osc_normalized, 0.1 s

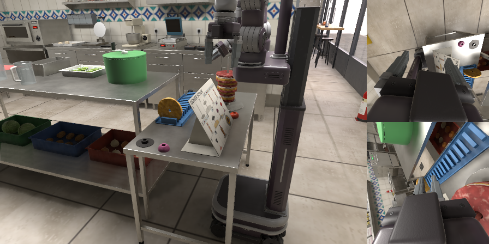R 373 -338 1033, 73 35 -58, -30 -60 -74, 20. L 126 477 1169, 2 10 -99, 93 -36 -1, 94. Base. Camera -49 1300 1328, 33 -85 -41, -94 -35 -3

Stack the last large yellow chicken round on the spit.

[0.078, 0.155, -0.053, -0.082, 0.049, 0.038, 0.58, 0.002, 0.002, -0.001, 0.000, 0.000, 0.000, -1.00, 0.000, 0.000, 0.000]
